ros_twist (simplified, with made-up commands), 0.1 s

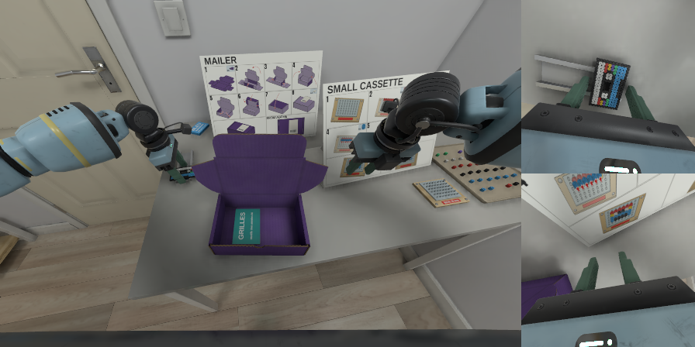R 527 -259 119, 25 -1 -97, 0 -100 1, 38. L 610 259 22, 5 -17 -98, -98 -22 -1, 67. Base. Camera 217 0 450, 67 0 -75, 0 -100 0

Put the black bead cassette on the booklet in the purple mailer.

right_twist: {linear: {x: 0.000, y: 0.000, z: 0.000}, angular: {x: 0.00, y: 0.00, z: 0.00}}
right_gripper: {position: 0.038}
left_twist: {linear: {x: 0.000, y: 0.000, z: 0.000}, angular: {x: 0.00, y: 0.00, z: 0.00}}
left_gripper: {position: 0.063}
cmd_vel: {linear: {x: 0.000, y: 0.000}, angular: {z: 0.00}}
